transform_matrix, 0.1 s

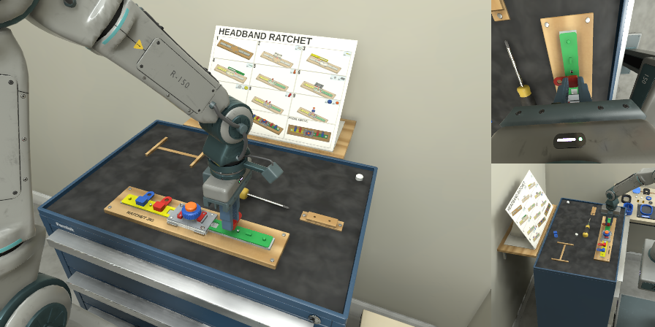R 409 -122 50, 1 -1 -100, -100 -4 -1, 17. Base. Camera -39 -368 538, 74 35 -57, 43 -90 0
matrix: 0.039 -0.999 0.006 0.409 -0.999 -0.039 -0.007 -0.122 0.007 -0.006 -1.000 0.050; gripper: 0.017
base: 0.000 0.000 0.000

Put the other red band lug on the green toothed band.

matrix: 0.040 -0.999 0.006 0.409 -0.999 -0.040 -0.003 -0.119 0.003 -0.006 -1.000 0.049; gripper: 0.000
